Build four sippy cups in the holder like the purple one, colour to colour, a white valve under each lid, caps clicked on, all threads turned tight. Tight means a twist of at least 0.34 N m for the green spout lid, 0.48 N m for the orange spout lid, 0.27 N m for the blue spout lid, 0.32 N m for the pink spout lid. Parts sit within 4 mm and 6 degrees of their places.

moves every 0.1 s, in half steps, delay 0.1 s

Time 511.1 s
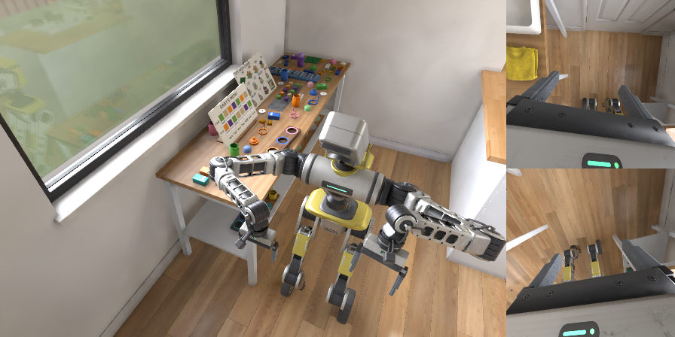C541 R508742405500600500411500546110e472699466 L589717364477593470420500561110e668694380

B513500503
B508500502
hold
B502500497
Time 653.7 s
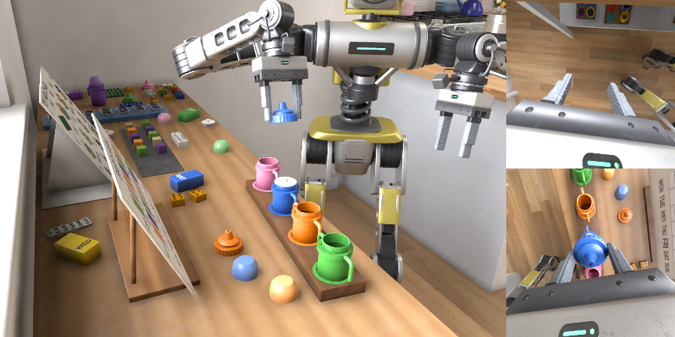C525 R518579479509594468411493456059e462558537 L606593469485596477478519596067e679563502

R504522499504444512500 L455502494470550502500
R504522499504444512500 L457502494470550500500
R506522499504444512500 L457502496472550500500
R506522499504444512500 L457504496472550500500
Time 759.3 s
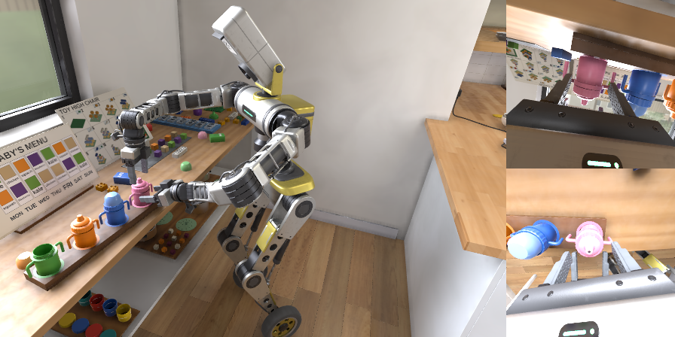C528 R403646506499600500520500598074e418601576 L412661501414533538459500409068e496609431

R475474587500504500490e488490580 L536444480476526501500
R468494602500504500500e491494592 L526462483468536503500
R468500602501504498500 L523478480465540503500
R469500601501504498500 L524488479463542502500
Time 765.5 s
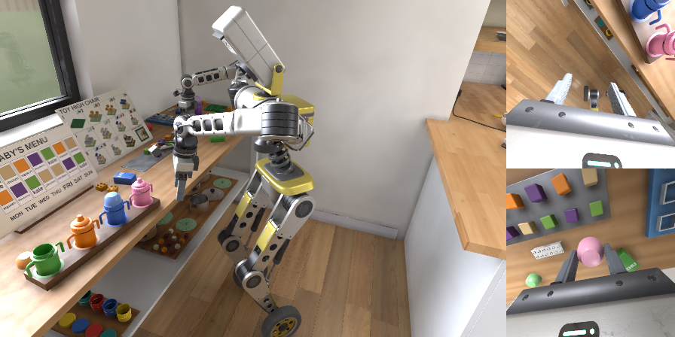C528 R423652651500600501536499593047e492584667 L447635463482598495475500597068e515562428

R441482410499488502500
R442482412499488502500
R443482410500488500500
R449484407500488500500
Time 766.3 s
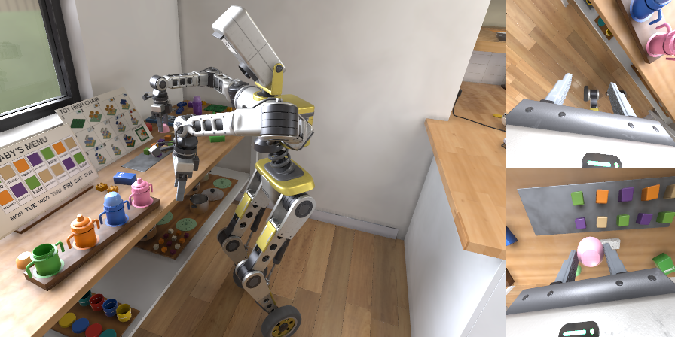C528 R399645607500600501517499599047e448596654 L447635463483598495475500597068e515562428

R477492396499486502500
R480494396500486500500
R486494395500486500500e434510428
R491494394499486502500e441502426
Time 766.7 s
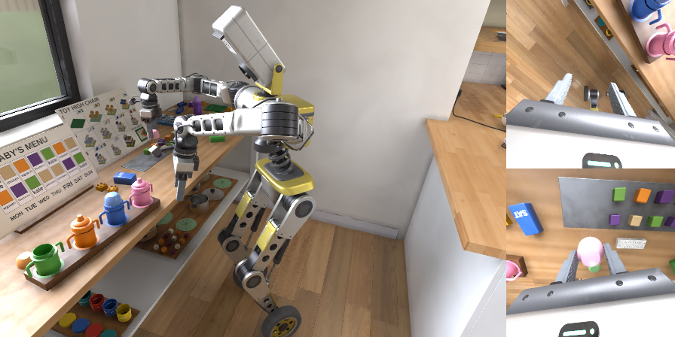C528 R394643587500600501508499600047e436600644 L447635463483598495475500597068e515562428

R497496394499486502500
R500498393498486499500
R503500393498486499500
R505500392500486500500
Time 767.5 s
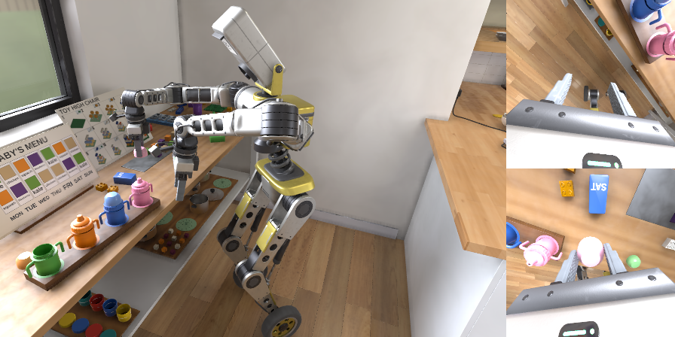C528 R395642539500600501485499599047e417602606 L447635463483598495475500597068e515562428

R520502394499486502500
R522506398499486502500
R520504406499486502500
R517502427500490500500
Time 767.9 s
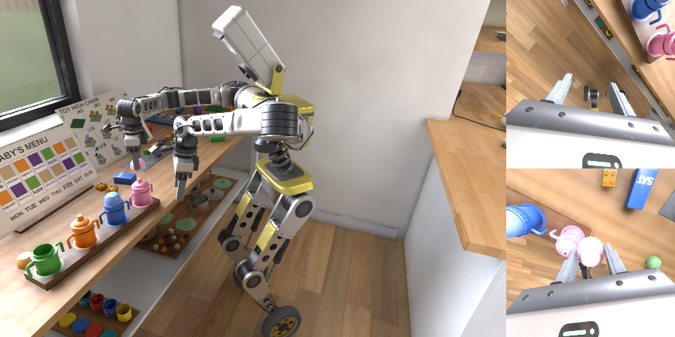C528 R399643516500600501475499597047e417601584 L447635463483598495475500597068e515562428

R513502451498494499500
R506502477
R501500493
hold
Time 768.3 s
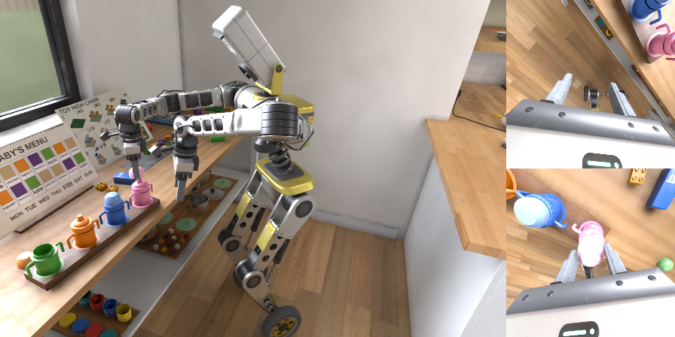C528 R402644504500600501469499595047e419600573 L447635463483598495475500597068e515562428

hold
hold
R505514504
R508526506
R506532505
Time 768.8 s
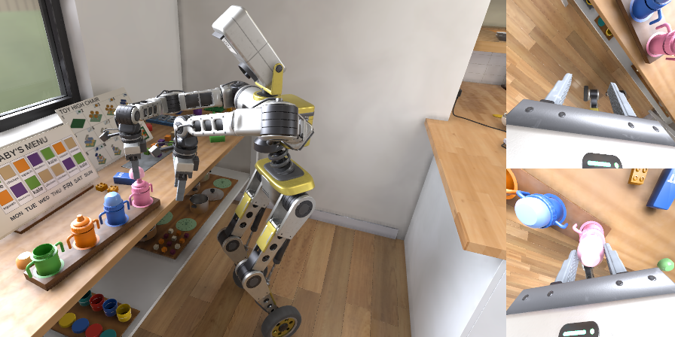C528 R402645504500600500470500595047e419601573 L447635463483598495475500597068e515562428

R503530502
R500526500e500508503
R500522500e499500502
R500512500e500504500
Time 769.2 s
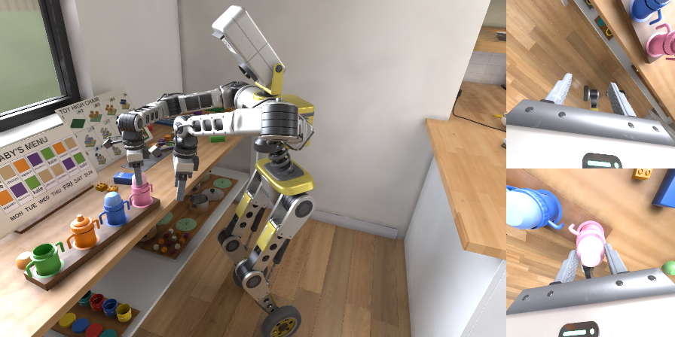C528 R403652505500600501470500595049e419604575 L447635463483598495475500597068e515562428

R500504500500500500516e500502500
hold
R500500500
hold
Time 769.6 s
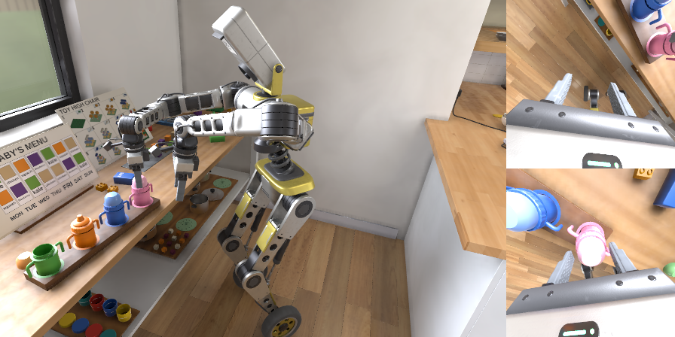C528 R403653505500600501470499595065e419604575 L447635463483598495475500597068e515562428

hold
hold
R500480500
R500460500
R501456498
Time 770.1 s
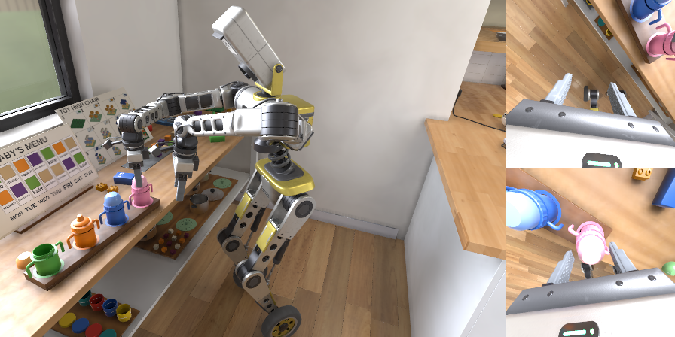C528 R403648505500600501470499595065e418602574 L447635463483598495475500597068e515562428

R503466500500498500460
R500480500500500500460
R500496500500500500460
R500508500500500500475
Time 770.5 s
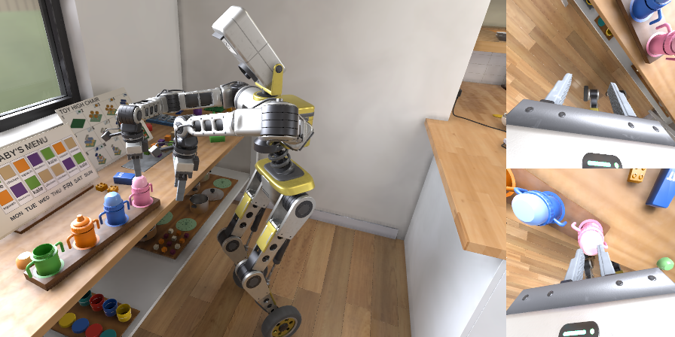C528 R403644505500600500469499595025e418600574 L447635463483598495475500597068e515562428

R500516500
R500518500
R500518500
R500516500
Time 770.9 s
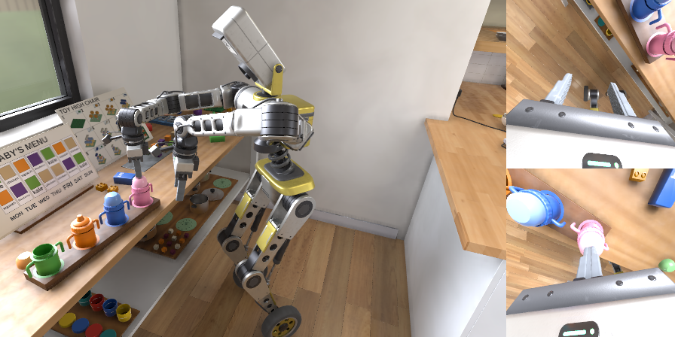C528 R403647505500600500469500595000e418602574 L447635463483598495475500597068e515562428

R499520502
R499526502
R499532502
R499532502
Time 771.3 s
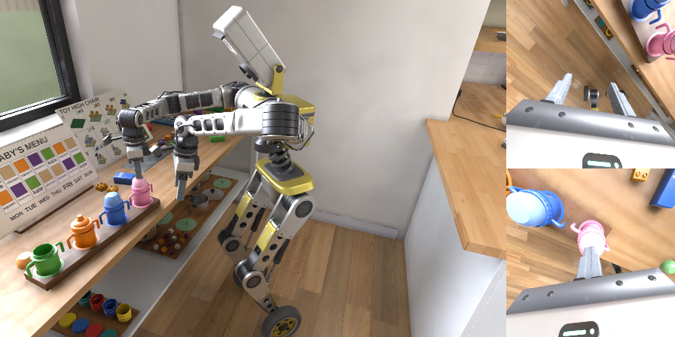C528 R403647504499600500469500595000e419602574 L448635463482598495475500597068e515562428

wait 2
R499514502
R499496502
R499472502
R500448500
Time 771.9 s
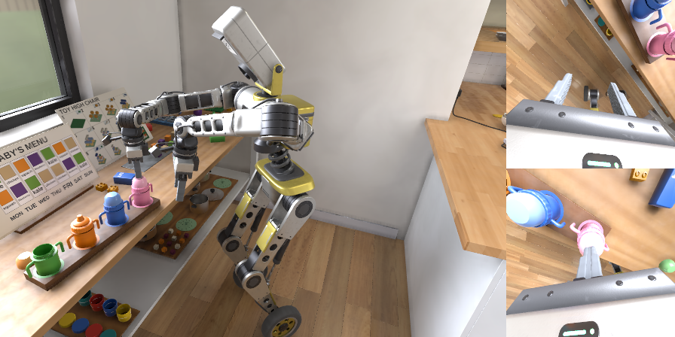C528 R403646505500600501469499595000e419602574 L447636463483598495475500597068e515562428

R503448500 L502498501
R500466500
R497484500
R500494500
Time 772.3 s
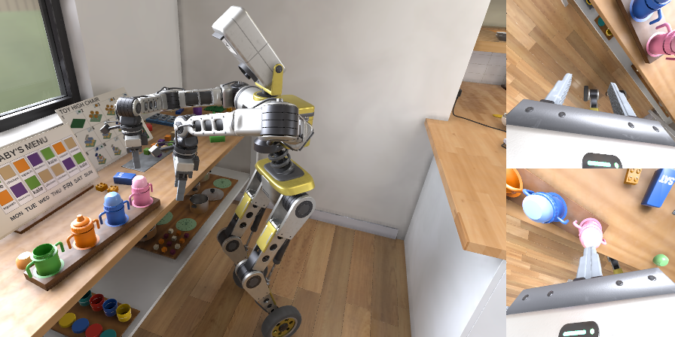C528 R403637505500600500469500595000e418598573 L447635463483598495475500597068e515562428

hold
hold
hold
B499500496
R500502500 B496500490
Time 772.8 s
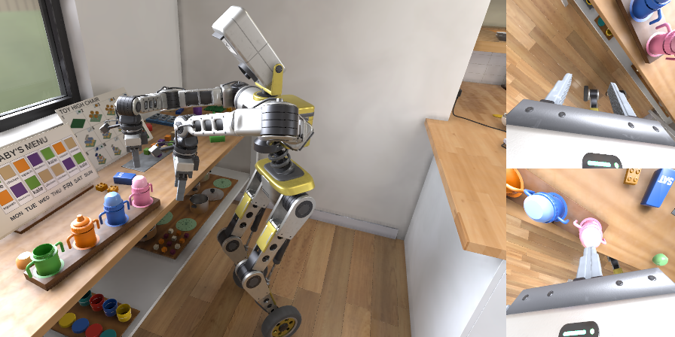C528 R403637505500600501470499595000e419597574 L447635463483598495475500597068e515562428

B494500483
B491500476
R499500502 B489500469
L499500502 B486501462
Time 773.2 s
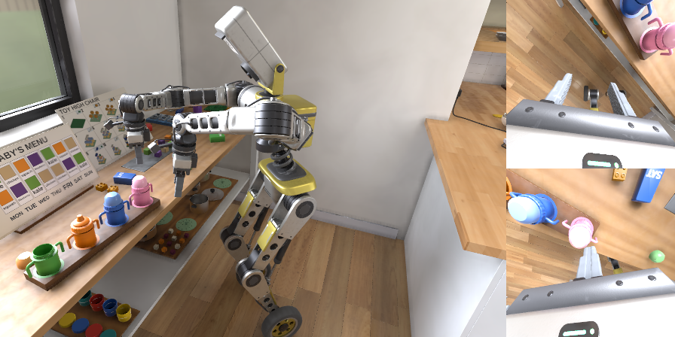C528 R404637515500600501476499597000e424597583 L445635470482598497482500598068e510562431

B484501456
B482501451
B480501445
B478501440
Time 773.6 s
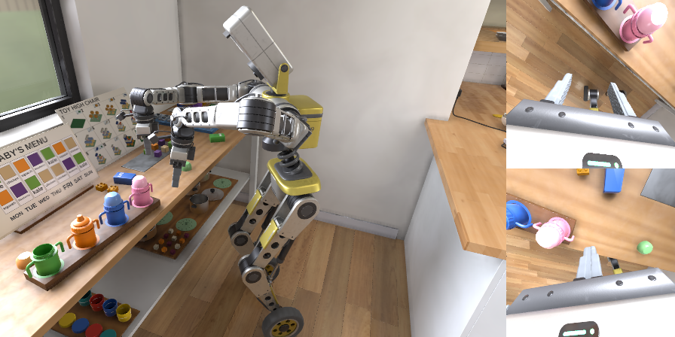C528 R408637537500600500491500600000e438597600 L441635486482598499497500600068e500562437

R500500503 B477501435
B476502431
L499500502 B474502427
B472502424
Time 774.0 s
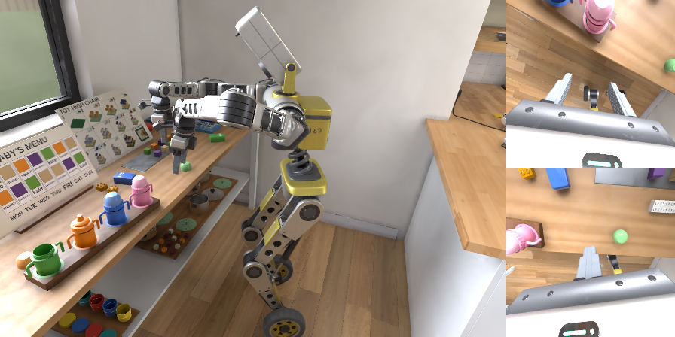C528 R417637562500600500510500600000e455597616 L440635506482598503515500599068e490562445

B472502422
B471502420
B471502419
B471502418
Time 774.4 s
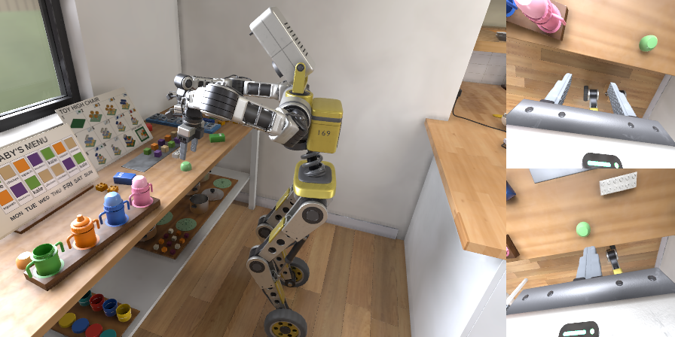C528 R436637591500600500534500594000e485597635 L445635532484598507539500592068e479562460

B471502418
B470502418
B471502419
B472502421
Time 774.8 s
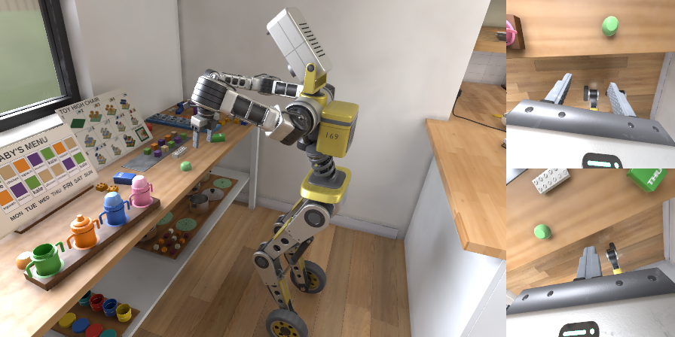C528 R466637619500600500559500581000e530597647 L458635559486598511563500577068e470562484

B473502424
B473502427
B474502430
B476502434
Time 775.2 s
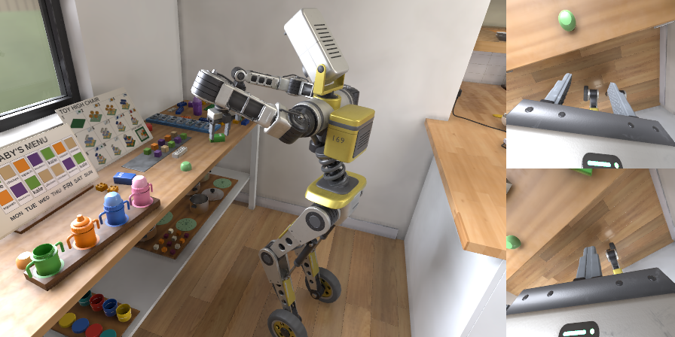C528 R495637634500600500576500565000e564597647 L473635578489598514579500561068e468562501

B478501439
B480501444
B482501449
R498500499 B484501454
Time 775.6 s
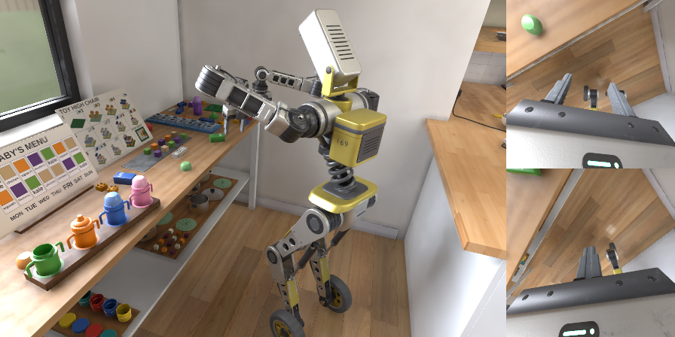C528 R519637641500600500586500551000e590597642 L488635589492598516589500546068e469562515

L498500499 B486501461
B489500468
B491500474
B493500481
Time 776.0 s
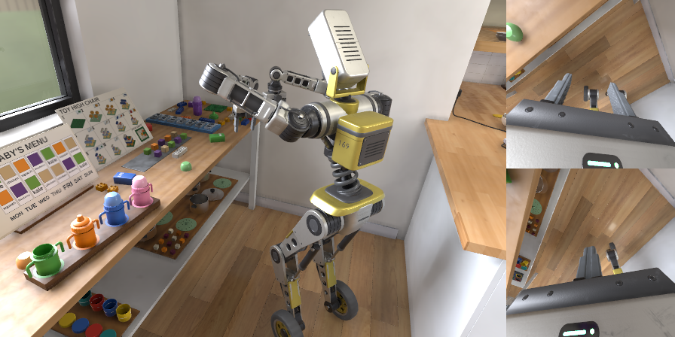C528 R534637643500600500591500542000e604597636 L498635595493598517593500537068e471562523

R498500499 L498500499 B495500488
hold
R497500500 L498502499 B504500497
B513500494
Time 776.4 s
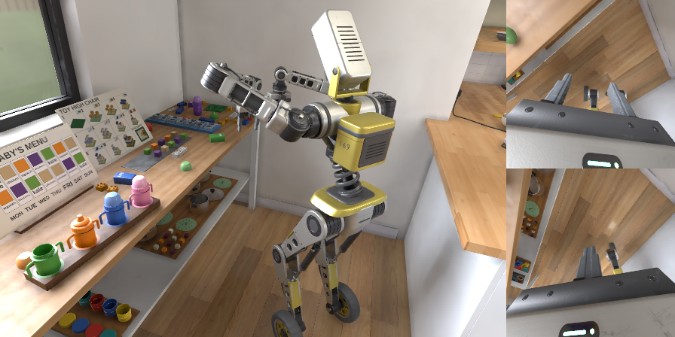C528 R537637643500600500592500540000e607597635 L500635596494598517594500534068e471562524

B522500490
B531500486
B539499481
B546499477
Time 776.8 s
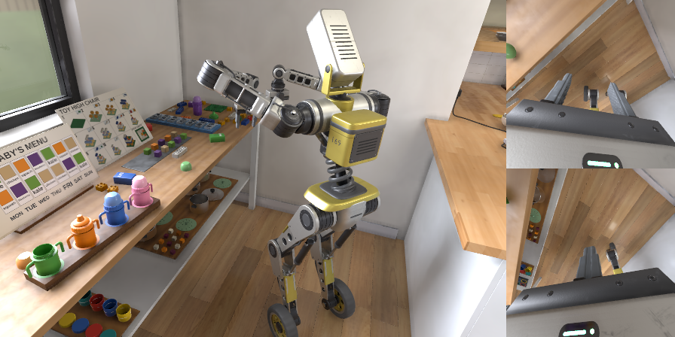C528 R536637657500600500593499536000e605597646 L496635611494598517595500530068e465562541

R502502501 L500500503 B552499474
R502502501 B558498472
B562498470
B565498468
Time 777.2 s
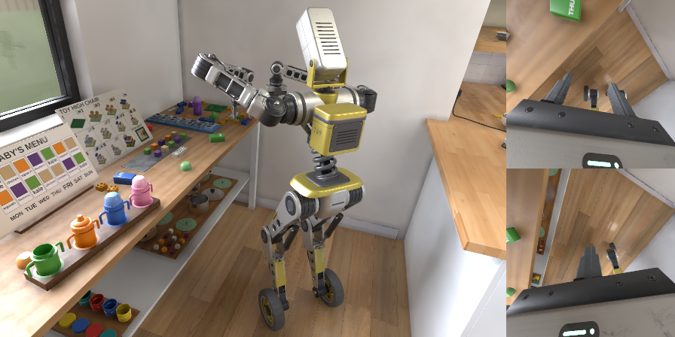C528 R535637680500600500596499529000e604597661 L492635637496598518597500523068e457562565

B567498467
B568498467
L502500501 B567498468
B565498469
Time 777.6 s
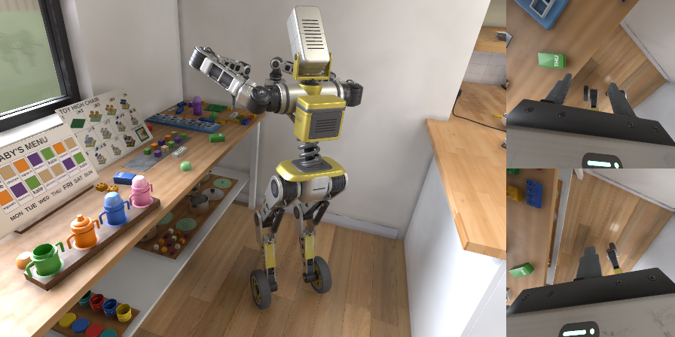C528 R538637712500600500598500519000e604597685 L491635673498598518599500513068e448562605

B561498470
B557499472
B552499475
B545499478
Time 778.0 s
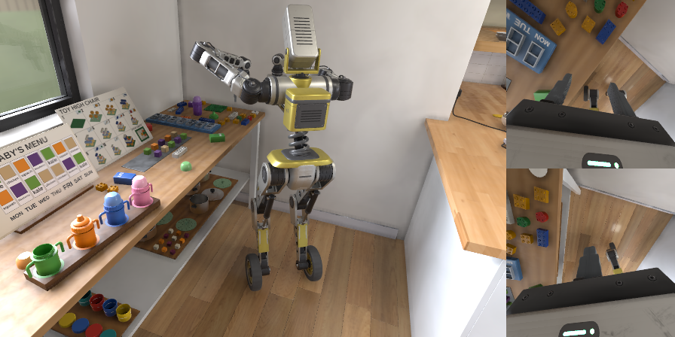C528 R542637740500600500600500510000e606597708 L492635706499598518600500504068e444562642

B538499481
R500498497 L500500497 B530500485
B521500490
B511500495
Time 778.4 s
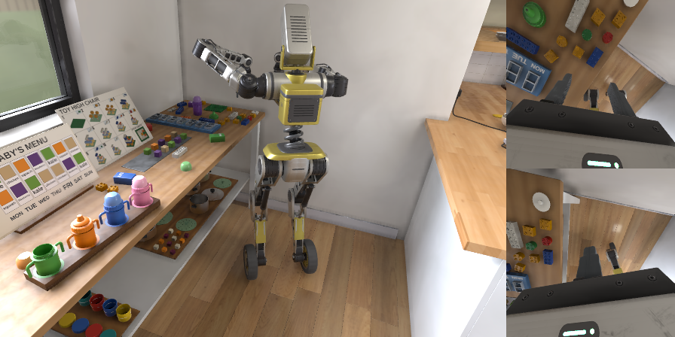C528 R546637756500600500600500504000e608597722 L494636725500598518600500499068e443562667

hold
hold
hold
hold
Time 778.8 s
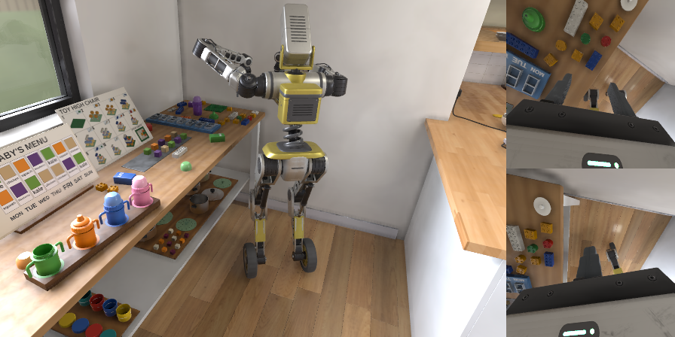C528 R546637757501600500600499504000e608597724 L494635726500598518600500498068e442562670

hold
hold
R485510509509492502532
R470522519519484505500
R453536527528474509500
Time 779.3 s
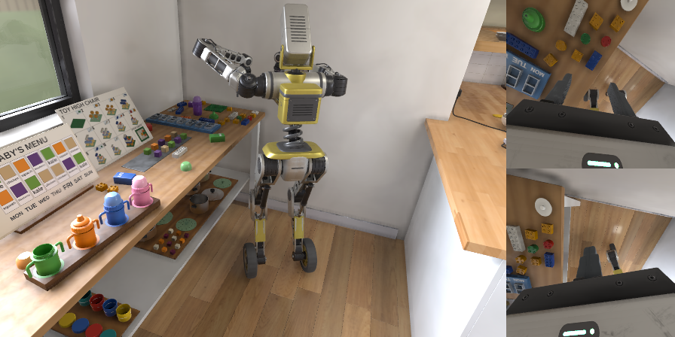C528 R545638758500600503600500506000e608598724 L494635726500598518600500498068e442562670

R440546534536468513500
R435554538540466514500
R435556538540466514500
R436558536540466514500
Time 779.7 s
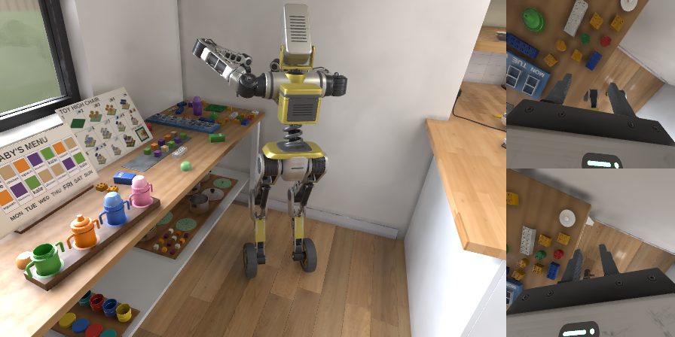C528 R533647765489596526596503529032e606603724 L494635726500598518600500498068e442562670

R440556532539468512500
R453544524528476509500
R469530517518484506500
R484514508510492503500
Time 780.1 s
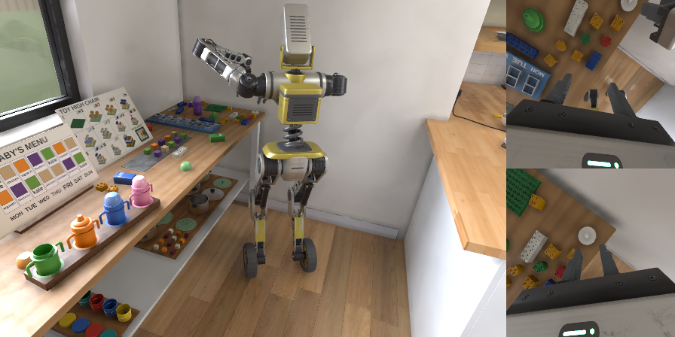C528 R521659772473585546587501550032e603611722 L494635726500598518600500498068e442562670

hold
R500500500
hold
hold
R500500500
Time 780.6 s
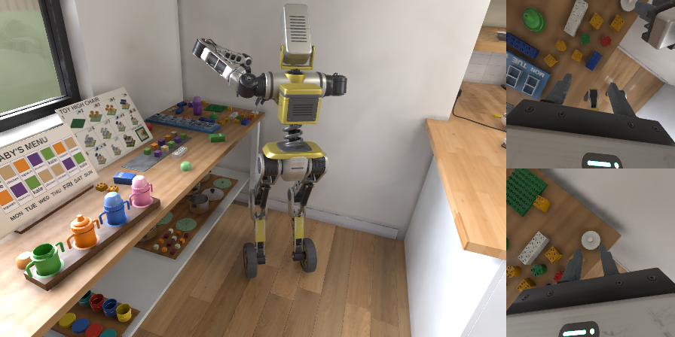C528 R519661773470582549585500553032e603613722 L494635726500598518600500498068e442562670

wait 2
R493518509
R486538522e477510494
R481550528500498503500e468514493
R479550530
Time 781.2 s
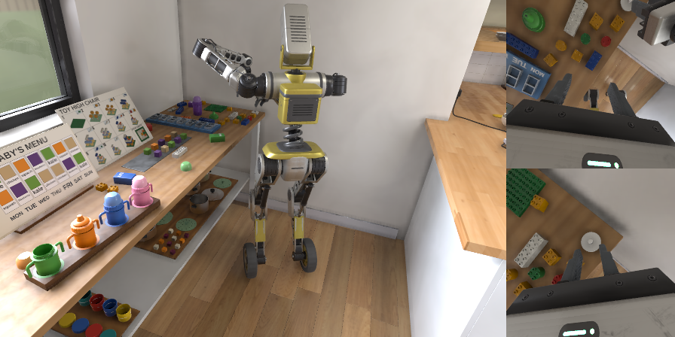C528 R516666776470582548585500553032e598615721 L494636726500598518600500498068e442562670

R484544523500500500500
R488530516
R494516508
hold
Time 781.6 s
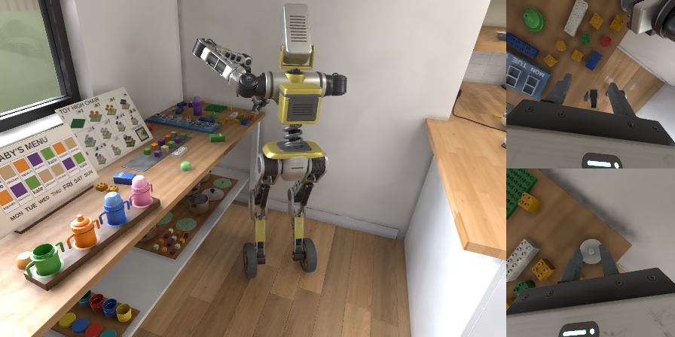C528 R513674781469582548584500554032e592618719 L494636726500598518600500498068e442562670

hold
R500498500500500500468
hold
hold
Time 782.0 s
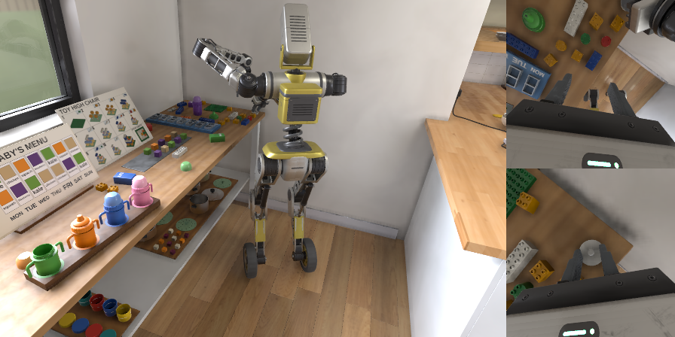C528 R513675781469582548584500554027e592618719 L494635726500598518600500498068e442562670

hold
hold
hold
R500484500 L481506511498494499513
R500464500 L460512522496488499500e486526499
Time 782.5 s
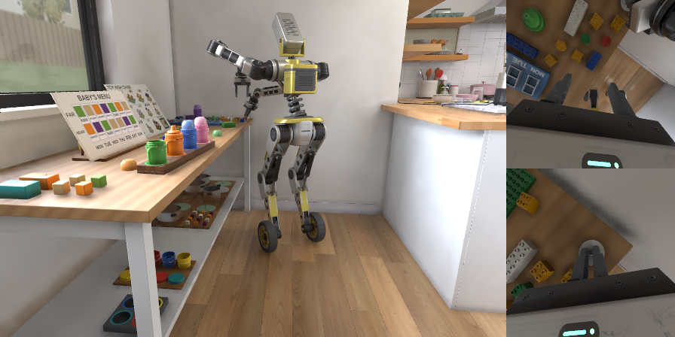C515 R484560871458582539569500573010e575503831 L477522815496598517597500525081e442449746

R502446499 L437522516495482496500e483538498
R506436495 L423528522493478498500e486536501
R514436489 L414534523493476498500
R518444484 L413538524492476496500e489540509
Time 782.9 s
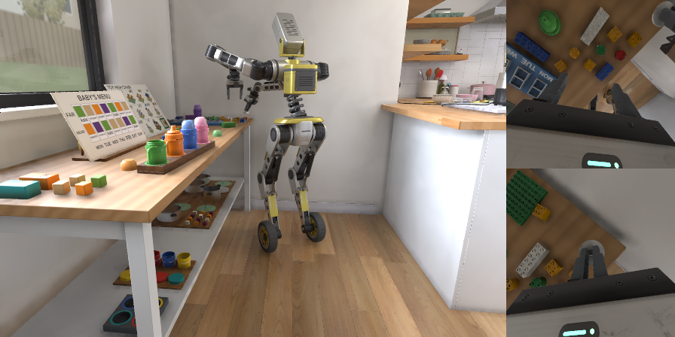C515 R485547870458582539569500573010e579498834 L461528819496599512592499540081e439456747

R516458485 L414542523492476496500e491540512
R510472490 L416544522493476498500
R505486494 L419546522493478498500
L422548523495478496500
